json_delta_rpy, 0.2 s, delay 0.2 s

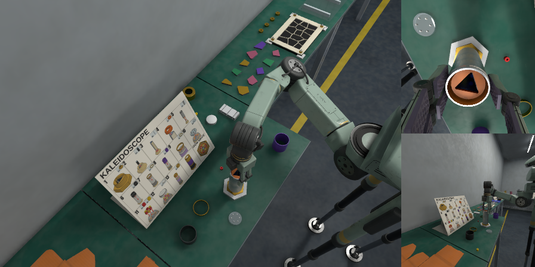R 521 234 141, 0 0 -100, 95 -31 0, 52. Base. Camera 346 628 1088, 34 -40 -85, -79 -61 -3

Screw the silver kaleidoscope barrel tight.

{"arm": {"position": {"x": 0.3, "y": -0.8, "z": -0.1}, "rotation": {"roll": 0.0, "pitch": 0.0, "yaw": -24.9}, "grip": 0.38}}
